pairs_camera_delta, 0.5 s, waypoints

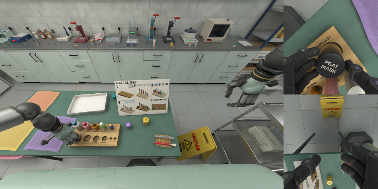R 459 26 483, 0 64 77, 3 77 -64, 36, tips 0 -28 145, 23 26 146, 0 26 146, -23 26 146. L -453 274 622, 1 64 77, -72 -53 45, 48, tips 0 33 145, 23 -28 146, 0 -33 147, -23 -28 146. Base. Camera 743, 0 -64 -77

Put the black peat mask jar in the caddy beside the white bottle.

R: position x=+0 y=+0 z=+0 rotation rx=+0.0 ry=+0.3 rz=+0.6 grip=+1 thumb thumb_x=+0 thumb_y=+0 thumb_z=+0 index index_x=+0 index_y=+0 index_z=+0 middle middle_x=+0 middle_y=+0 middle_z=+0 ring ring_x=+0 ring_y=+0 ring_z=+0 | L: position x=-3 y=+5 z=+8 rotation rx=-0.1 ry=+1.0 rz=-0.9 grip=-16 thumb thumb_x=+0 thumb_y=-5 thumb_z=-1 index index_x=+0 index_y=+1 index_z=+0 middle middle_x=+0 middle_y=+5 middle_z=-1 ring ring_x=+0 ring_y=+0 ring_z=+0 | base forward=+1 left=+0 turn_left=+0.0
